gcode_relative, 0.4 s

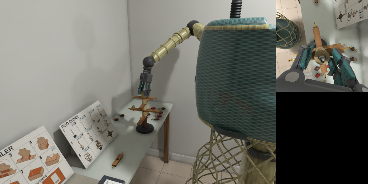R 611 -251 310, 10 24 -97, 93 -36 0, 51. Base. Camera 49 1016 803, 41 -85 -33, -91 -42 -4

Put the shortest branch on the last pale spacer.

G91 G1 X0.0 Y0.6 Z29.5
